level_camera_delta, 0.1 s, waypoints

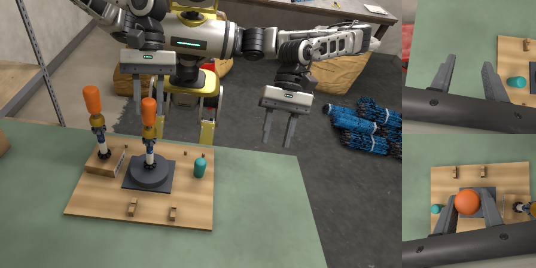R -70 359 429, 7 84 -54, -99 0 -12, 32. L 229 413 422, -11 76 -63, -98 0 17, 40. Base. Camera 607, 8 70 71, 99 -12 0

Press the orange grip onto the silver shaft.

R498492498504501501490 L499501498500500500500 B500500500
